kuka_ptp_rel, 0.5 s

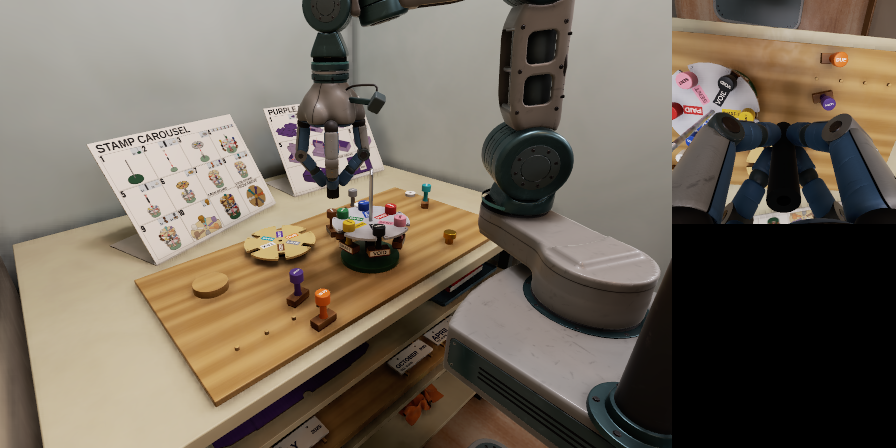R joints 21 -67 -2 107 -1 75 -7, 432 169 239, 0 1 -100, 60 80 1, 15, tips 0 -17 156, 17 0 157, 0 17 157, -18 0 157. Torso joints 585. Base. Camera -85 543 452, 73 -53 -43, -60 -80 -2

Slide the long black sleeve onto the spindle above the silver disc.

PTP_REL {A1 11.43, A2 3.49, A3 -2.71, A4 -6.54, A5 1.28, A6 9.33, A7 4.64}
GRIP(0.6)
